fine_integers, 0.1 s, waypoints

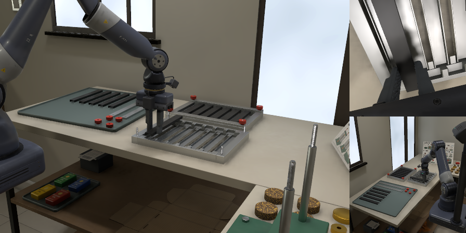R 426 -301 45, -1 0 -100, 1 -100 0, 25. Base. Camera -505 -889 445, 83 46 -31, 49 -87 1
42613,-30132,4455,-31411,-205,95,2540,0,0,0

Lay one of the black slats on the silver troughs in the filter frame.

42613,-30240,4307,-31412,-201,81,4,51,-53,-3
